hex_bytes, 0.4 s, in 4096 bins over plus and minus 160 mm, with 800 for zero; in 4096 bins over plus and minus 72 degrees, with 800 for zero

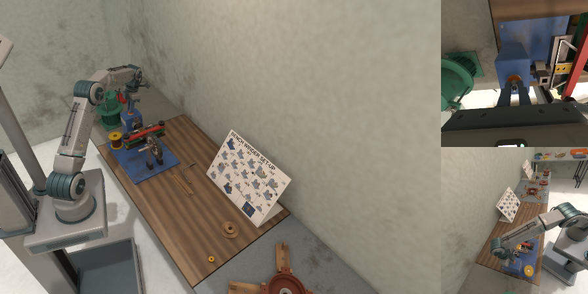R -423 980 1313, -16 98 -13, 63 0 -78, 14. Base. Camera 2033, 6 68 73, 100 -9 0

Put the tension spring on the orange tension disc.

8077FC814800800800BC7800800800
